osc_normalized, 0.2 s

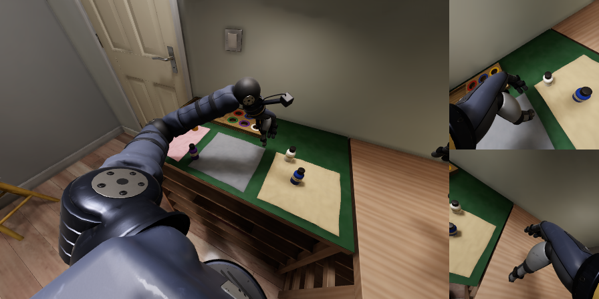R 520 -150 257, 0 0 -100, 100 10 0, 96, tips 15 -12 123, 21 106 124, 4 106 125, -13 107 122, -28 104 102. L 533 217 115, -8 -28 -96, -99 -11 12, 48, tips 15 -15 124, 24 -78 125, 6 -78 125, -10 -41 66, -22 -39 59. Base. Camera 110 54 489, 52 47 -72, 67 -74 0

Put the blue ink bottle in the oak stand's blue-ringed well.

[0.000, 0.000, 0.000, 0.000, 0.000, 0.000, -1.00, 0.000, 0.000, 0.000, 0.000, 0.000, 0.000, 0.000, 0.000, 0.000, 0.000, 0.000, 0.000, 0.000, 0.000, 0.000, -0.003, -0.337, 0.105, 0.101, -0.055, -0.212, 0.01, 0.000, 0.000, 0.000, 0.000, 0.000, 0.000, 0.000, 0.000, 0.000, 0.000, 0.000, 0.000, 0.000, 0.000, 0.000, 0.000, 0.000, 0.000]
